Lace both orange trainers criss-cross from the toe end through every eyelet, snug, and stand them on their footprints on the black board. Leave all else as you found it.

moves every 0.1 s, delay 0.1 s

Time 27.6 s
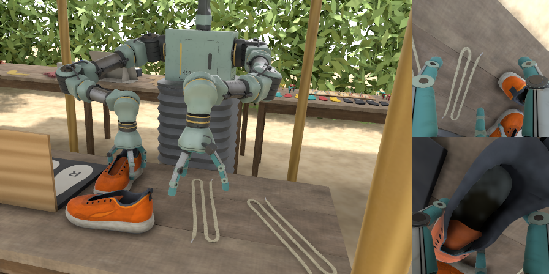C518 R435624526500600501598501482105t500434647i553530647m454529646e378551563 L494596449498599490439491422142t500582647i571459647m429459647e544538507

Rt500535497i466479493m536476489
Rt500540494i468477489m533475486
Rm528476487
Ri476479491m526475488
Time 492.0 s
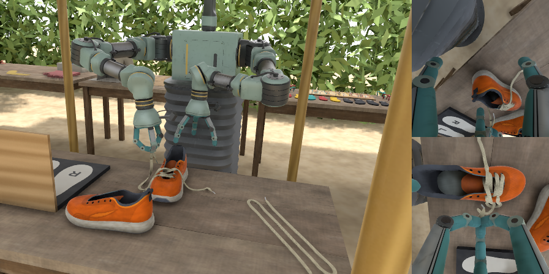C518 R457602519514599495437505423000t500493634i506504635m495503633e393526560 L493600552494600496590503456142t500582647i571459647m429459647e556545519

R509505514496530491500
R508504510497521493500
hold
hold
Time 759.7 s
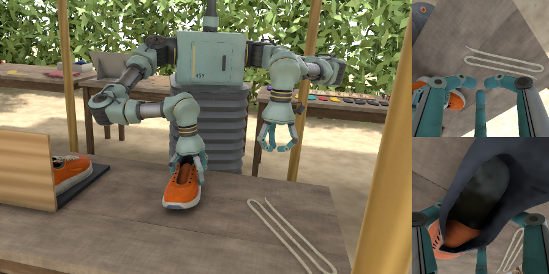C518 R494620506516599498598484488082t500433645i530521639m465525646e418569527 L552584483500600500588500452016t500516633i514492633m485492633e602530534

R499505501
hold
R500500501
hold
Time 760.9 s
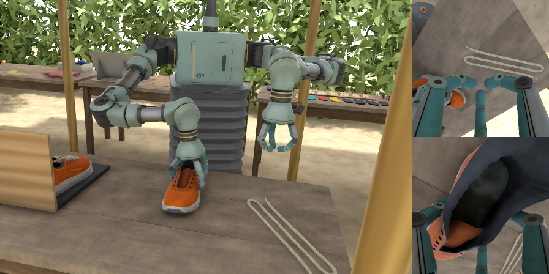C518 R494623506515599498598485488088t500430645i533523644m462527647e418570528 L552584483500600500588500452016t500516633i514492633m485492633e602530534

Rt500484499i528513502m471512498
Rt500484499i528513501m472512499
R499500501t500490500i522511499m482509500
Rt500499501m492504500
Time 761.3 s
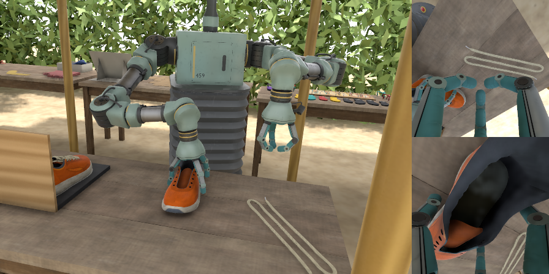C518 R494623506515599498598485488141t500415645i562537648m433539646e418570528 L552584483500600500588500452016t500516633i514492633m485492633e602530534

hold
Rt500502501
Rt500502501
hold
Rt500501500i500499500
hold
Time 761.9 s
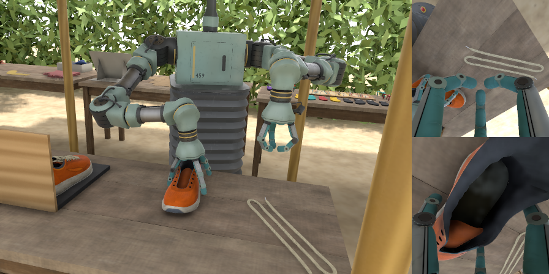C518 R494623506516599498598484487142t500418647i571541647m429541646e418571528 L552584483500600500588500452016t500516633i514492633m485492633e602530534

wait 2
R500481501
R500463501
R500447500
R500444501e500463482
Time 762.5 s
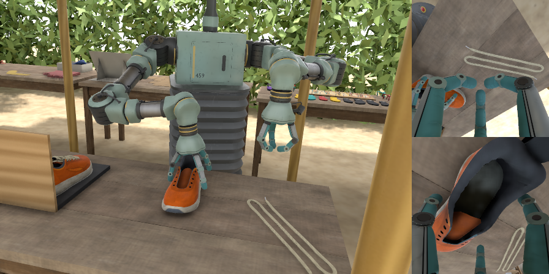C518 R494616506516599498598484488142t500418646i571541647m429541646e418567526 L552584483500600500588500452016t500516633i514492633m485492633e602530534

R500444501
R500447502
R499462501
hold
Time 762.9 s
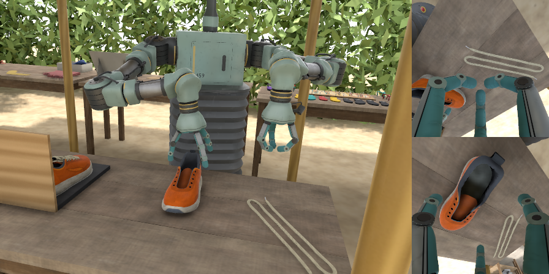C518 R494598506516599497598484487142t500418646i571541647m429541646e417554521 L552584483500600500588500452016t500516633i514492633m485492633e602530534

hold
R500498501
hold
B500500499
B500500490
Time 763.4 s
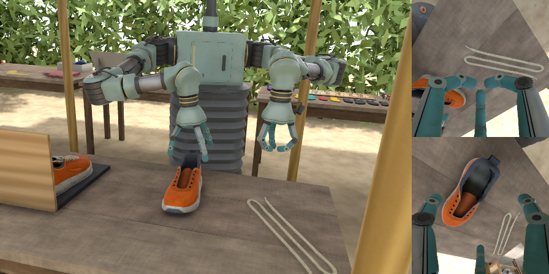C518 R494595506516599498598484487142t500418646i571541647m429541646e417550519 L552584483500600500588500452016t500516633i514492633m485492633e602530534

B500501473
B500502454
B500503441
B501503436
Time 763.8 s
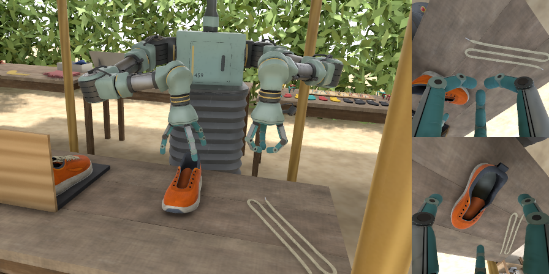C518 R485595507515599496597484479142t500418646i571541647m429541646e411550525 L541584479499600500583501445016t500516633i514492633m486492633e597530527

B501503439
B500502450
B500501467
hold
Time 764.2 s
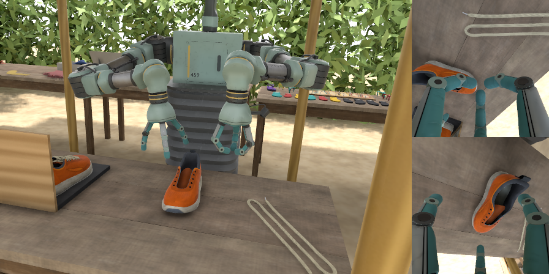C518 R468595511515599494592484464142t500418646i571541647m429541646e398550542 L519584475500600500573500432016t500516633i514492633m486492633e581530513

hold
hold
hold
hold
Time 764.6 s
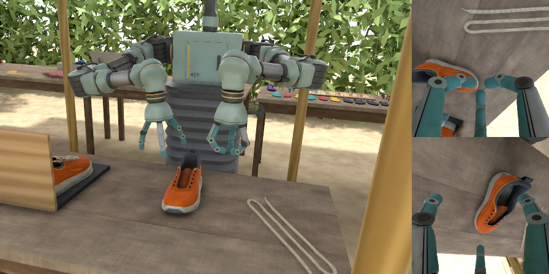C518 R467595512515599494591484463142t500418646i571541647m429541646e396550544 L518584475500600500573500431016t500516633i514492633m486492633e579530511

hold
R504501507499494501500 L513513493500512500500t500499500i499500500m501500500
R508502513498488503500 L527528485500523500500
R511504519497483504500 L539541478500533500500
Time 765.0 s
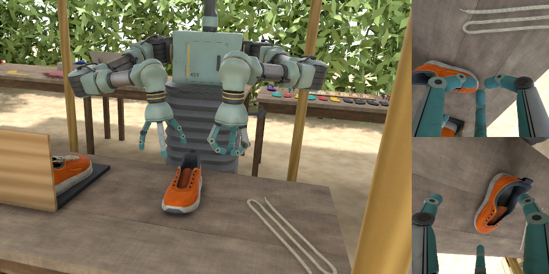C518 R468595512514599494593484466142t500418646i571541647m429541646e396550544 L520586474500600500568500427015t500516633i513492633m486492633e579531511

R513504520497482504500 L541543476499535500500
R512505520498481504500 L542543476499536500500
R512505520498481504500 L540543476499536500500
R511505520498481504500 L540543477499537500500
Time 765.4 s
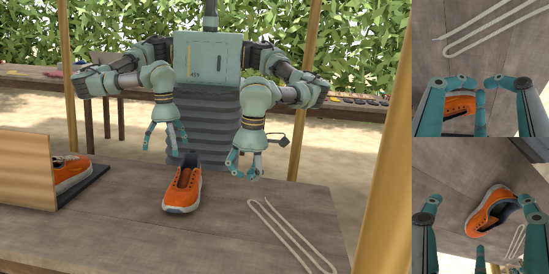C518 R472597518511599493598488487142t500418646i571541647m429541646e399551543 L533601465500600501534501406015t500515633i513492633m486492633e583544514

R511505519498482504500e514506494 L540543477499537500500
R511505519498482504500e513508495 L540543477499537500500
R511504519499482504500e515506494 L538540478499534499500
R508502514499487503500e510505496 L526528485499525499500
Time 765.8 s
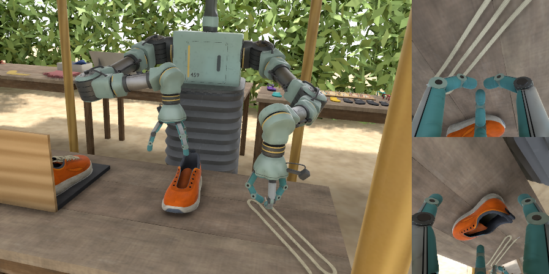C518 R476600525507600493599493508142t500418646i571541647m429541646e403552540 L547616456499600501492501400015t500515633i513492633m486492633e583554517

L514514493
hold
hold
hold
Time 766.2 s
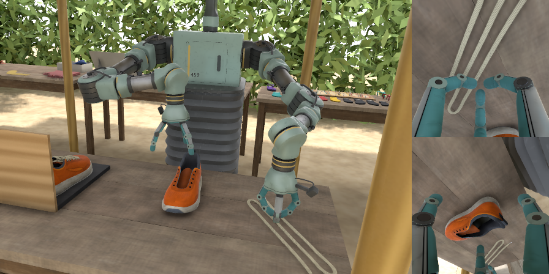C518 R477600527506600493598495517142t500418646i571541647m429541646e406553539 L552622453500600500476500403015t500515633i513492633m486492633e581557517

hold
hold
R499500501 L498497501
L497497501
R499500501
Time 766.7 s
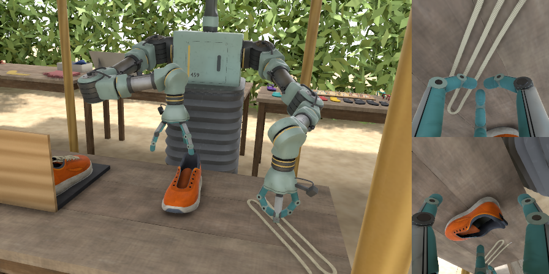C518 R477600527506600493598495517142t500418646i571541647m429541646e406553539 L552622453500600500476500403015t500515633i513492633m486492633e581557517

hold
hold
hold
L500516502
L500532502
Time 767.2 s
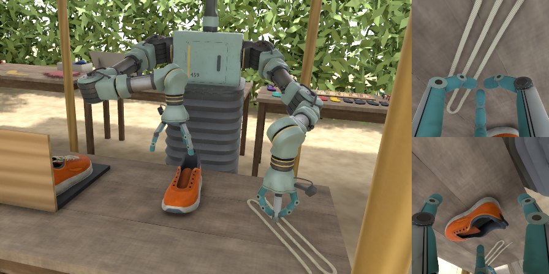C518 R477600527506600493598495517142t500418646i571541647m429541646e406554539 L551622453500600500476500403015t500515633i513492633m486492633e581557517

L500536503
L501524502
L500512501
L500507502
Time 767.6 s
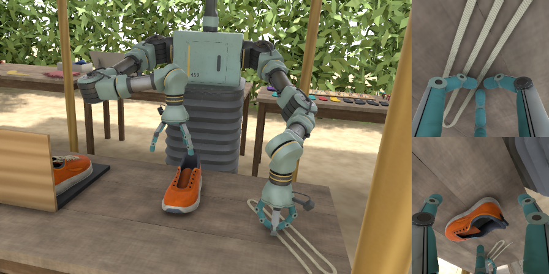C518 R477601527506600493598495517142t500418646i571541647m429541646e406554539 L551632453500600500476500403015t500515633i513492633m486492633e577561518

hold
hold
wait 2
Lt500495500i496503500m505503500
L500498502
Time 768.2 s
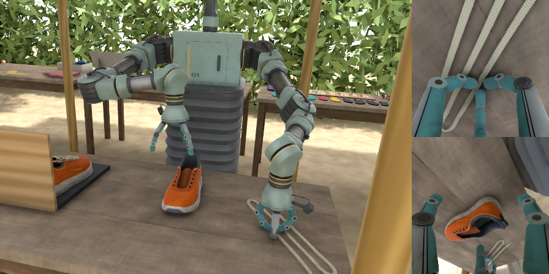C518 R477600527506600493598495517142t500418646i571541647m429541646e406553539 L551634453500600500476500403015t500515633i513492633m486492633e576562518

Lt500495500i495503499m505503499
Lt500496500i495503499m505503499
Lt500495500i495503500m505503500
L500499502t500495500m504502500
